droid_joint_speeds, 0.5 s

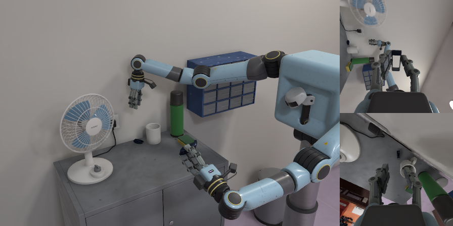R joints 64 44 38 19 -101 21, 530 -677 228, 9 -6 -99, -82 -56 -4, 39. L joints 52 -5 36 108 -82 -1, 644 -23 318, 9 -93 35, 5 36 93, 25. Torso joints 566. Camera 1153 756 870, -46 -79 -41, -86 50 -1

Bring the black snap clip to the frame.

[-0.01, 0.01, 0.04, 0.02, -0.01, 0.01, 0.62, -0.01, 0.00, 0.05, -0.01, 0.01, 0.02, 1.00, -0.088]
